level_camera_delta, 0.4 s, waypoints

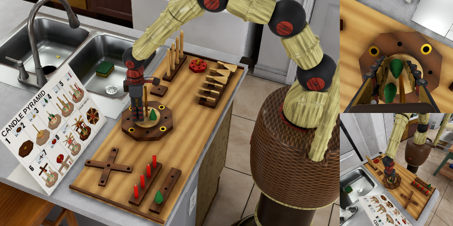R -131 1308 1322, 1 100 -1, -5 1 100, 38. Base. Camera 1385, 0 70 71, 100 0 0

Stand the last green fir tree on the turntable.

R500465500
